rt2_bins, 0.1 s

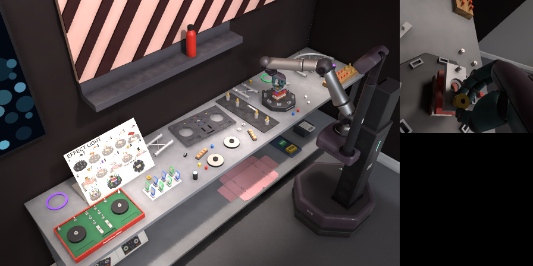R 539 95 143, 0 0 -100, -45 -89 0, 16, tips 14 32 124, 24 64 125, 6 61 124, -10 43 56, -22 42 51. Base. Camera -721 1803 1588, 57 -48 -67, -64 -77 -1

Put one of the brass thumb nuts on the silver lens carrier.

0 128 128 128 128 128 128 254 128 126 128 128 129 128 128 128 128 128 128 128 128 128 128 128 128 128
